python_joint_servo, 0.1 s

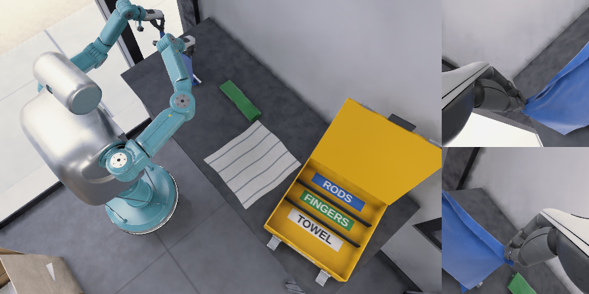R joints 98 -1 -82 66 48 -75 62, 632 71 203, 10 1 -100, 98 14 10, 0, tips 16 40 124, 21 46 124, 8 49 126. L joints 59 30 -17 94 34 -92 13, 630 291 202, 9 -1 -100, -99 9 -10, 0, tips 14 -45 125, 21 -49 125, 5 -46 125. Torso joints 264. Base. Camera 115 -754 1339, 24 31 -92, 73 -69 -4
right.servo_j([1.706, -0.023, -1.435, 1.160, 0.842, -1.308, 1.081])
right.gripper.move(0.000)
right.move_thumb(0.016, 0.040, 0.124)
right.move_index(0.021, 0.046, 0.124)
right.move_middle(0.008, 0.049, 0.126)
left.servo_j([1.036, 0.515, -0.291, 1.637, 0.591, -1.597, 0.219])
left.gripper.move(0.000)
left.move_thumb(0.014, -0.045, 0.125)
left.move_index(0.021, -0.049, 0.125)
left.move_middle(0.005, -0.046, 0.125)
torso.move(0.264)
base.move(0.000, 0.000, 0.000)

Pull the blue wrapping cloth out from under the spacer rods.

right.move_thumb(0.019, 0.070, 0.110)
right.move_index(0.019, 0.028, 0.115)
right.move_middle(0.005, 0.038, 0.119)
left.move_thumb(0.019, -0.077, 0.110)
left.move_index(0.019, -0.027, 0.114)
left.move_middle(0.005, -0.036, 0.119)
